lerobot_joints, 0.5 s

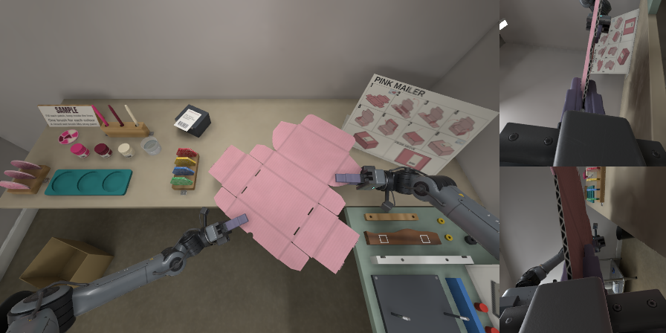R joints 49 65 -75 76 -26 71 118, 491 -300 165, 9 99 -9, 15 -10 -98, 7. L joints 18 43 -79 95 25 43 -60, 372 18 101, 34 -89 31, 27 -22 -94, 7. Torso joints 618. Base. Head 0 62. Camera 224 0 752, 47 0 -88, 0 -100 0
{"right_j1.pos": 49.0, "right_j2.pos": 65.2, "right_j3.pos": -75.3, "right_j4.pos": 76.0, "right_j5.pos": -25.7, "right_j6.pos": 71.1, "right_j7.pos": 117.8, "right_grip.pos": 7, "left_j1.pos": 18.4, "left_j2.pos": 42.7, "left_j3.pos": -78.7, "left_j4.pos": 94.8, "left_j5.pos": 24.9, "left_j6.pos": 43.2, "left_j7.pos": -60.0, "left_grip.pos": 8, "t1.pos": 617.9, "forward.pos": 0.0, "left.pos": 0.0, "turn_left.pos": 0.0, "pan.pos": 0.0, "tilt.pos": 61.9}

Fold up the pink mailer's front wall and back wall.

{"right_j1.pos": 52.9, "right_j2.pos": 68.1, "right_j3.pos": -77.8, "right_j4.pos": 81.2, "right_j5.pos": -26.7, "right_j6.pos": 65.6, "right_j7.pos": 113.0, "right_grip.pos": 0, "left_j1.pos": 18.4, "left_j2.pos": 42.6, "left_j3.pos": -78.8, "left_j4.pos": 95.3, "left_j5.pos": 24.7, "left_j6.pos": 41.8, "left_j7.pos": -60.3, "left_grip.pos": 0, "t1.pos": 618.0, "forward.pos": 0.0, "left.pos": 0.0, "turn_left.pos": 0.0, "pan.pos": 0.0, "tilt.pos": 61.9}
